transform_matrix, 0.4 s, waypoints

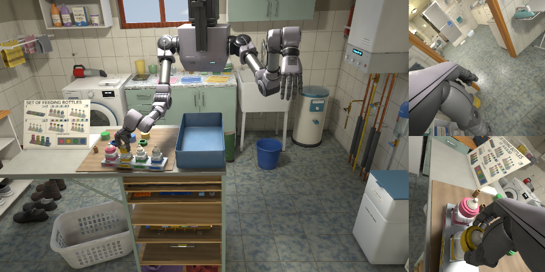R 520 -358 111, 0 0 -100, -50 -87 0, 50, tips 14 14 125, 23 78 125, 5 79 126, -12 43 56, -28 40 51. L 593 425 471, 0 0 -100, -100 0 0, 96, tips 15 12 123, 26 -105 124, 5 -106 125, -16 -106 122, -40 -102 103. Base. Camera 1714 310 851, -87 -17 -47, -18 98 -3
right matrix: 0.868 -0.497 -0.003 0.520 -0.497 -0.868 -0.001 -0.358 -0.003 0.002 -1.000 0.111; gripper: 0.050; thumb: 0.014 0.014 0.125; index: 0.023 0.078 0.125; middle: 0.005 0.079 0.126; ring: -0.012 0.043 0.056; little: -0.028 0.040 0.051
left matrix: 0.000 -1.000 0.001 0.593 -1.000 0.000 0.000 0.425 0.000 -0.001 -1.000 0.471; gripper: 0.096; thumb: 0.015 0.012 0.123; index: 0.026 -0.105 0.124; middle: 0.005 -0.106 0.125; ring: -0.016 -0.106 0.122; little: -0.040 -0.102 0.103
base: 0.000 0.000 0.000

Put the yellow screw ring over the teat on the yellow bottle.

right matrix: 0.997 0.072 -0.005 0.517 0.072 -0.997 0.002 -0.357 -0.004 -0.002 -1.000 0.109; gripper: 0.058; thumb: 0.014 0.008 0.125; index: 0.024 0.084 0.125; middle: 0.005 0.085 0.125; ring: -0.012 0.043 0.057; little: -0.028 0.039 0.052
